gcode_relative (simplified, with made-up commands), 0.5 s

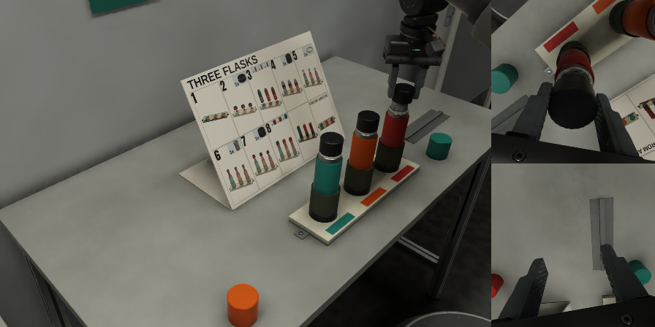R 438 -382 271, 0 0 -100, -100 3 0, 56. L 378 -23 217, 0 1 -100, 86 51 0, 43. Base. Camera 115 932 687, 48 -66 -58, -81 -59 0

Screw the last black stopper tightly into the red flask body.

T2 G91 G1 X0.4 Y0.2 Z-17.5 A-0.1 B-0.1 C-17.6 S31.7
